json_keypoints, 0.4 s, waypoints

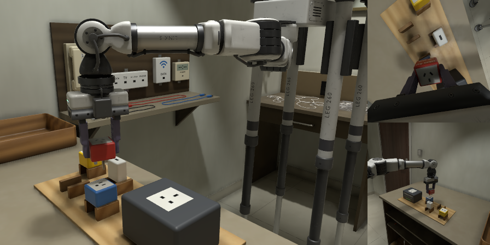R 895 31 143, 0 -1 -100, -97 23 0, 49. Camera 1162 596 368, -63 -73 -27, -75 66 1
{"arm": {"points": [894.9, 31.3, 262.9, 928.4, 22.6, 142.9, 861.2, 38.5, 142.9]}}

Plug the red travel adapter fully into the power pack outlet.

{"arm": {"points": [876.2, 109.9, 280.3, 900.5, 127.0, 160.3, 852.2, 93.0, 160.2]}}
